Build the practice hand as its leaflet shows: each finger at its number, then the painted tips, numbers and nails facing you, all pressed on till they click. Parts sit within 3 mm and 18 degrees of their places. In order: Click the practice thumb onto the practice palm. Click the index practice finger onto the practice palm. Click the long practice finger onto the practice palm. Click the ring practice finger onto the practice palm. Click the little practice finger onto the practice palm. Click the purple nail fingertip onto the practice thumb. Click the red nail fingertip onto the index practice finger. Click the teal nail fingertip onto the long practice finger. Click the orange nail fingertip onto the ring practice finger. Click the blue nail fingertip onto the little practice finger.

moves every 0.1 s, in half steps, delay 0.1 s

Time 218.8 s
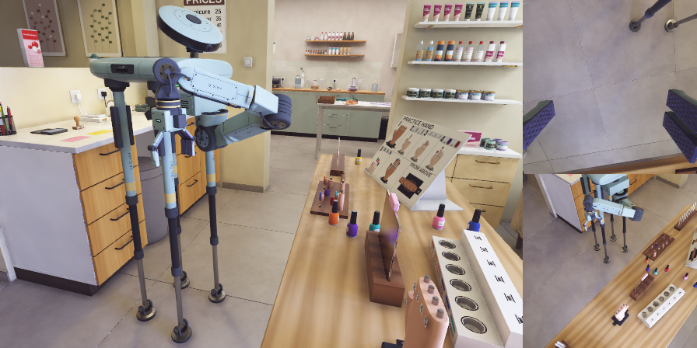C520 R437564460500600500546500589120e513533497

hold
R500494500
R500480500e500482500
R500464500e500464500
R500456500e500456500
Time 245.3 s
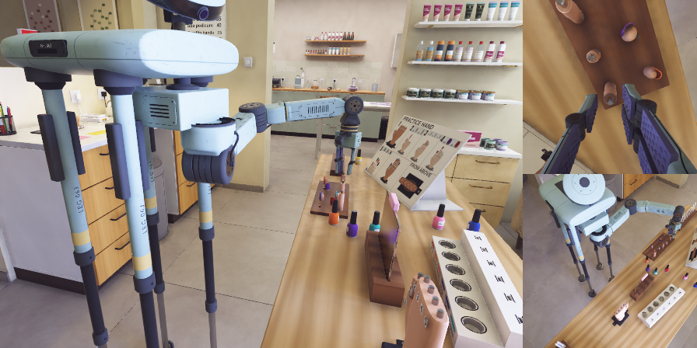C520 R582593529500600500423500564030e493544518

R501530499
R501516499
R500506500
hold
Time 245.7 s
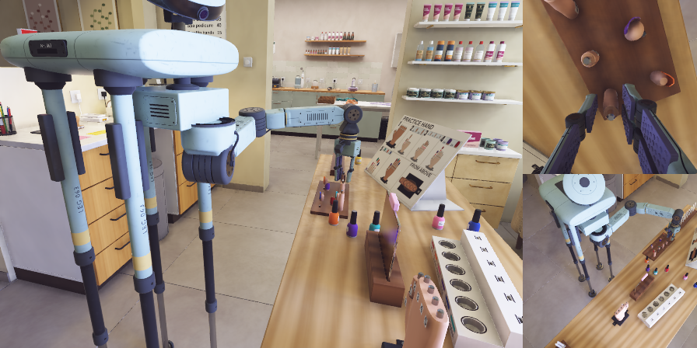C520 R583599529500600500423500564030e493546519

R500500500500498500470
hold
hold
hold
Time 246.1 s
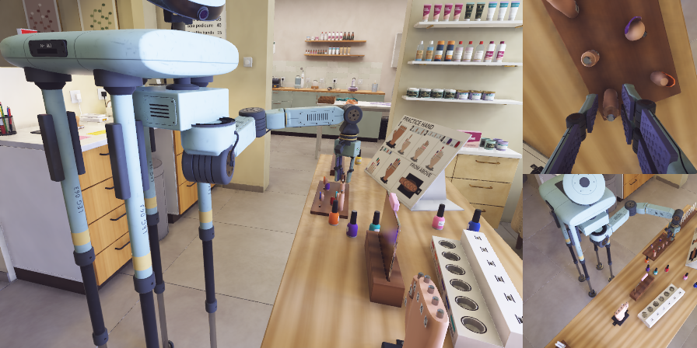C520 R582599529500600500423500563023e493546519

hold
hold
hold
hold
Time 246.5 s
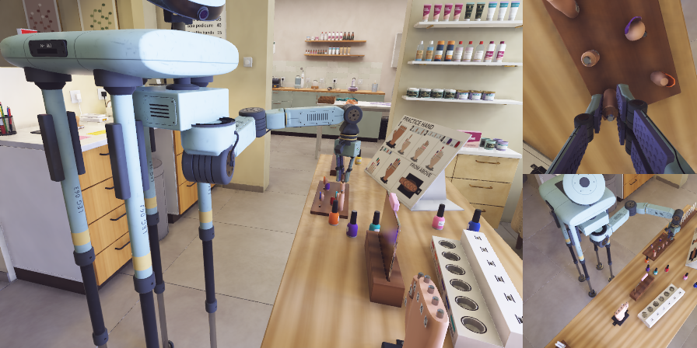C520 R582599529500600500423500563015e493546519

hold
hold
R500478500
R499456499
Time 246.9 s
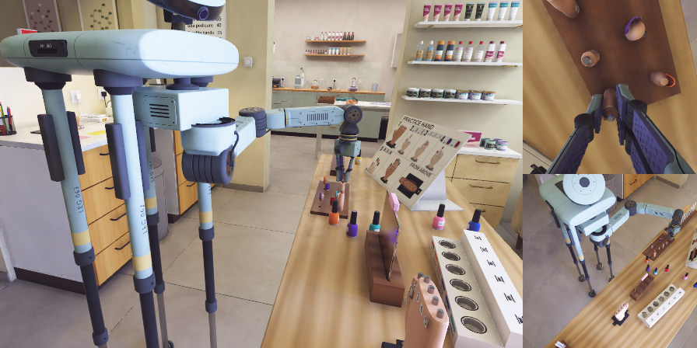C520 R583598529500600500423500563015e493545518

R496434487
R493428470500496500500
R489426446499494501500
R485430428499494501500
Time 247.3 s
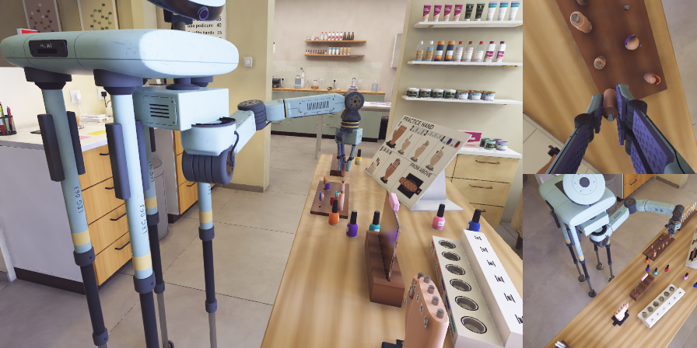C520 R581583522501600500421500561015e492537517

R480438413499494501500
R479446404499494501500
R477454402499494501500
R479460401499492501500
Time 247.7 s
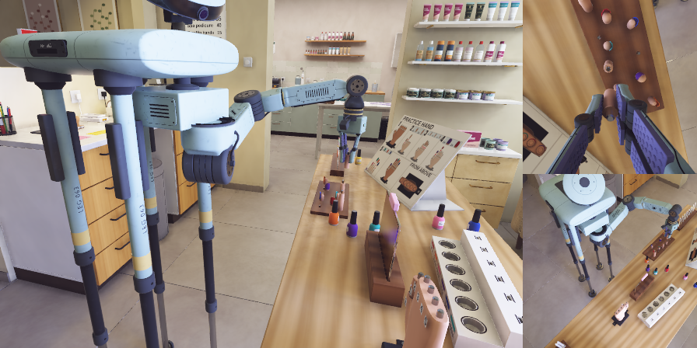C520 R577571503500600500419500558015e490530516

R480462399499492501500
R479464395499494501500
R479466395499494501500e509464483
R479468395499494501500e514468483
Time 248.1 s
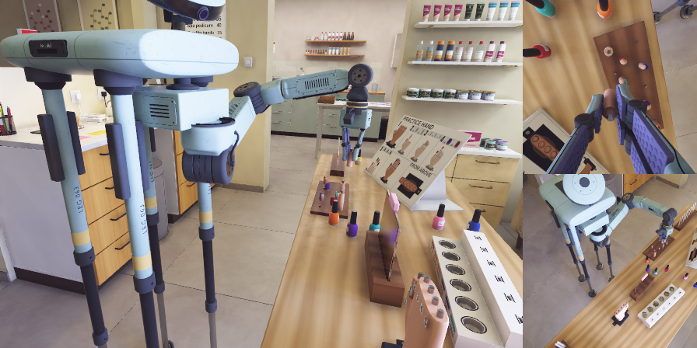C520 R573563481500600501416500554015e491523513

R479468392497494500500e526480483
R480472394497494500500e536494485
R480474396499492501500e547500482
R480474394499492501500e553496477
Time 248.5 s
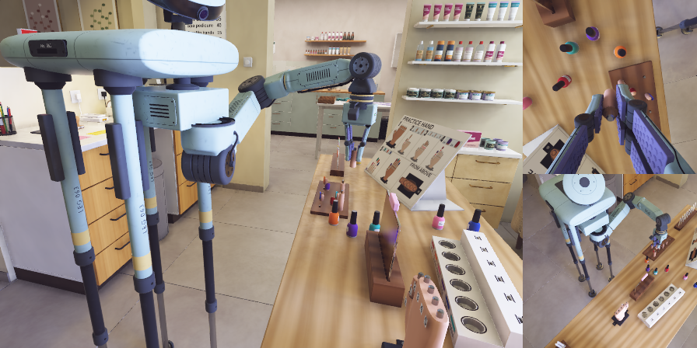C520 R569557459500600500413500549015e498520509

R480476394500494500500e556494471
R482478395500494500500e561498468
R482480395499494501500e567502463
R483480394499494501500e567494454
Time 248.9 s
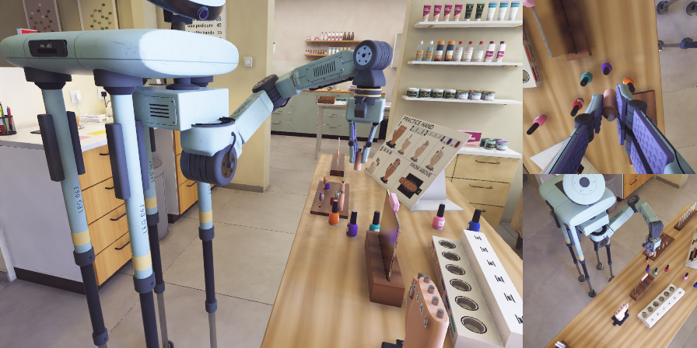C520 R565552435500600501411500545015e511519502

R486482394499494501500e566490447
R486482391499494499500e560480439
R487486392499494499500e549472436
R489488391499494499500e543464427
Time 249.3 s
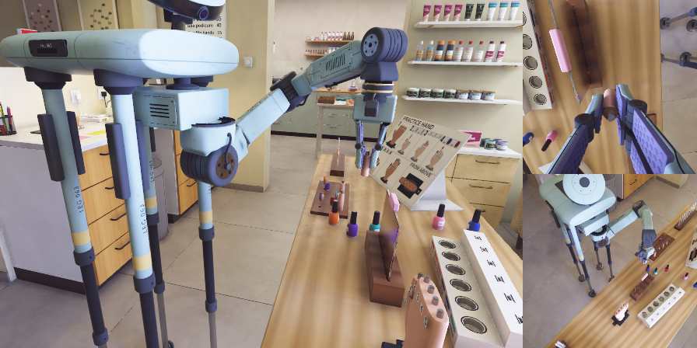C520 R562548412500600501409500541015e524514489

R493490392497494500500e552482424
R496492392497494500500e559496417
R499494390500492500500e556496412
R499496390500492500500e556508406
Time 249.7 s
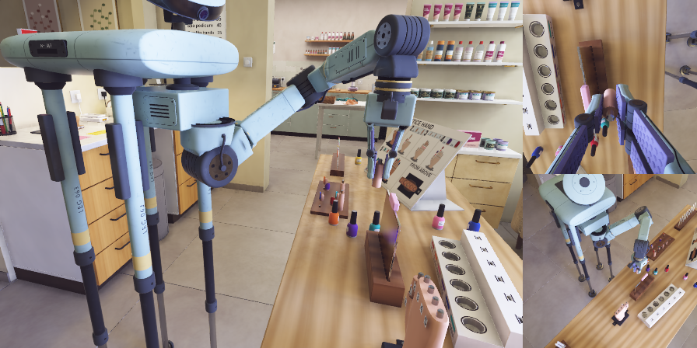C520 R561546389499600501407499536015e536511471

R500500388499494499500e549508402
R503504391499494499500
R503506391499494499500
R501510390499494499500
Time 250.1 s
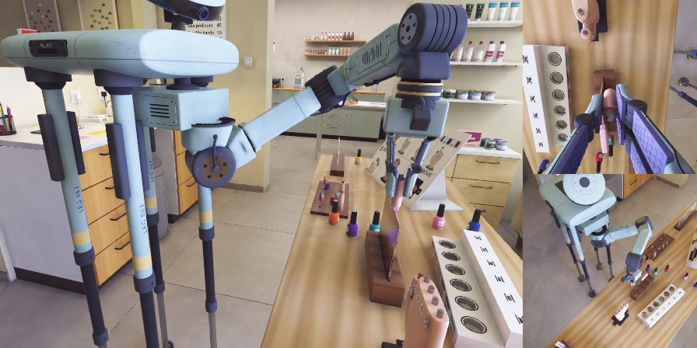C520 R561546365499600501405499531015e544511449

R504514393499494499500e525522400
R507518395499494499500e523530400
R507520418499494499500e509520427
R504516443
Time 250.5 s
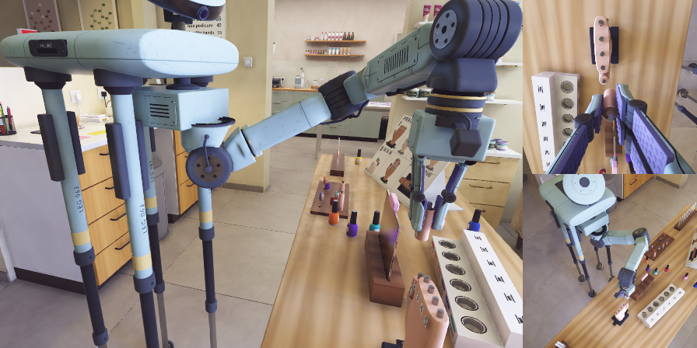C520 R562550344499600501404499527015e548515429

R503508472
hold
hold
hold
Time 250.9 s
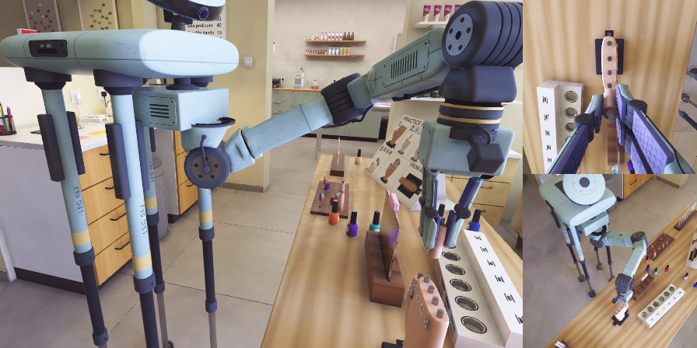C520 R562551340500600500404500527015e548515426

hold
hold
R500518500
R501534499500498500500
R503542500
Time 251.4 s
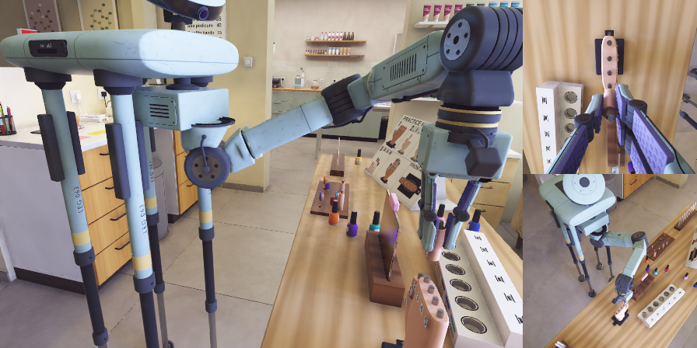C520 R562555340500600501403500526015e549517426

R500538500
R500528500
R500518500
R500510500
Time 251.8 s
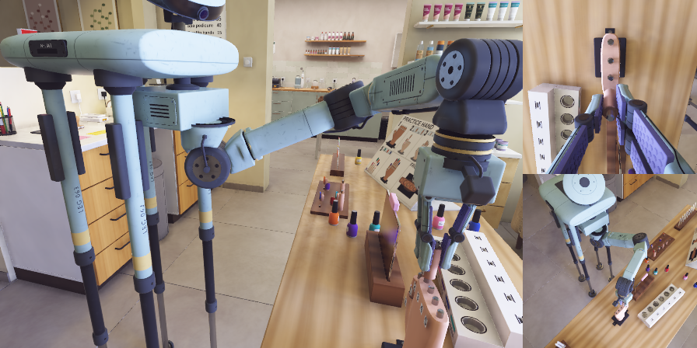C520 R562561340500600500403500526015e551520427

hold
hold
hold
R500506500
R500514500
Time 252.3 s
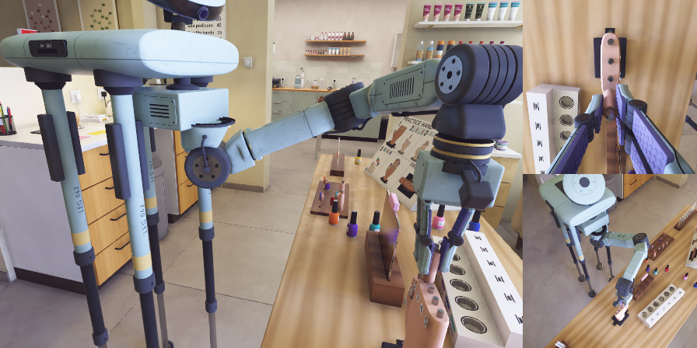C520 R562562340500600500403500526015e551520428

R500518500
R500522500
hold
hold
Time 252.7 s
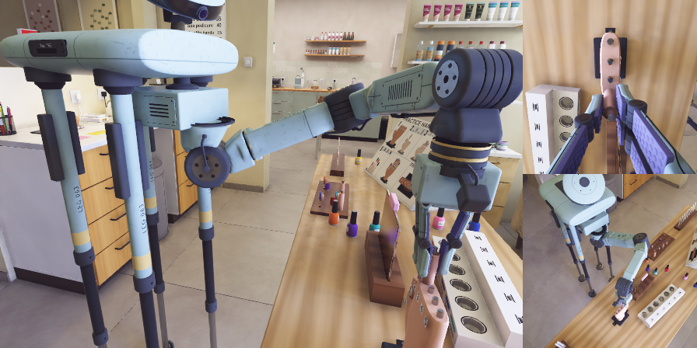C520 R562563340500600500403500526015e551520428

R501508499
R501498499
R500494500
hold
hold
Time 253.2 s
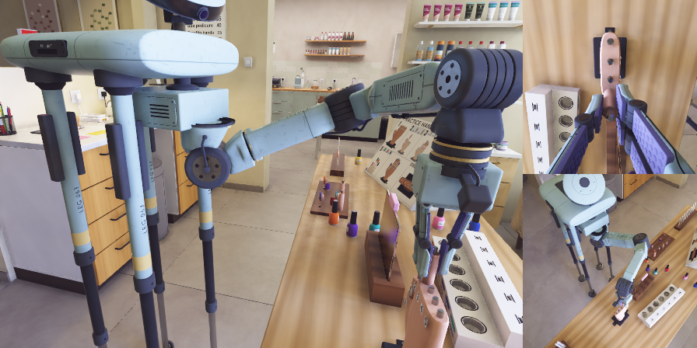C520 R562563340500600500403500526015e551520428

R500494500500500500513
hold
hold
hold
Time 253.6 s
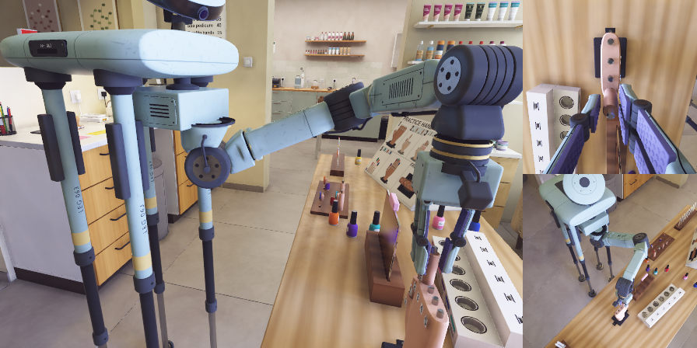C520 R562562340500600500403500526028e551520428

hold
hold
R500490500
R500472500
R500454500
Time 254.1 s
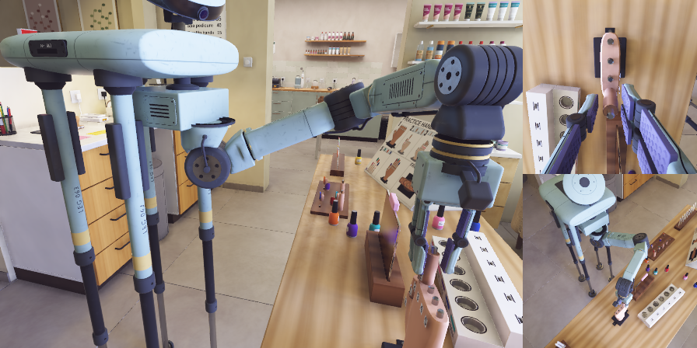C520 R562560340500600500403500526028e550519427

R500442500
R498432513
R497424537500496500500
R496434568500492500500
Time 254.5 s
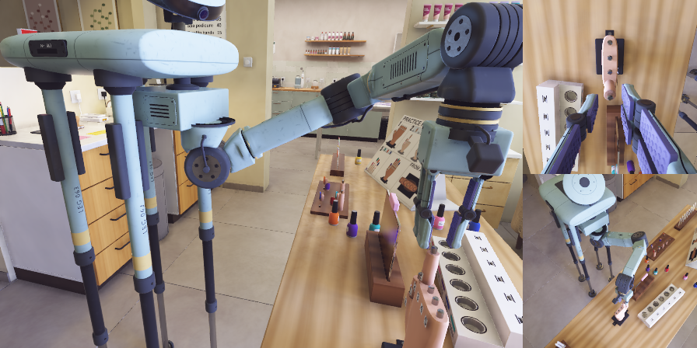C520 R562547342500600500403500526028e547513428

R492462592500492500500
R490488607500492500500
R490504613500492500500
R490514613501492501500
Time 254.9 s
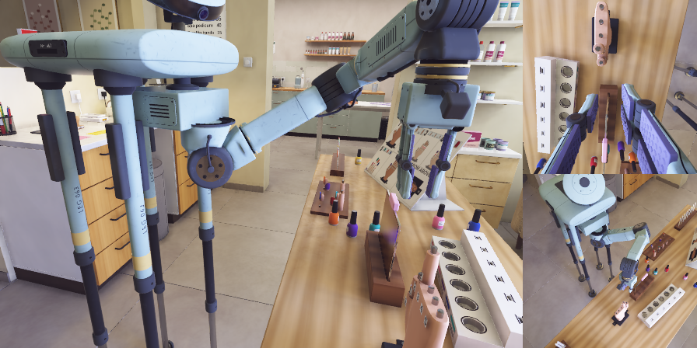C520 R560540362501600499402501520028e544511449

R491520612501490501500
R493522613501490501500
R493524613501492501500
R493528613503492503500
